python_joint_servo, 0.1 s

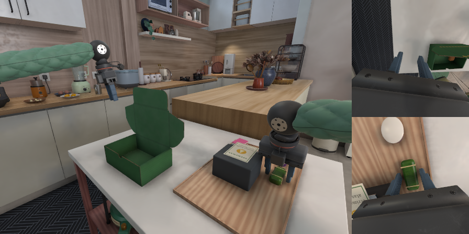R joints 100 49 -108 104 78 -75 80, 827 -280 28, 24 -10 -97, -39 -92 0, 47. L joints 97 51 -85 79 99 -94 -1, 907 408 214, 6 -16 -99, -51 -85 11, 40. Torso joints 449. Base. Camera 305 -138 364, 89 34 -31, 36 -93 -1
right.servo_j([1.748, 0.862, -1.884, 1.817, 1.368, -1.309, 1.394])
right.gripper.move(0.047)
left.servo_j([1.697, 0.892, -1.482, 1.378, 1.722, -1.632, -0.024])
left.gripper.move(0.040)
torso.move(0.449)
base.move(0.000, 0.000, 0.000)

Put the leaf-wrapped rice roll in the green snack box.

right.servo_j([1.748, 0.862, -1.884, 1.816, 1.369, -1.310, 1.393])
right.gripper.move(0.044)
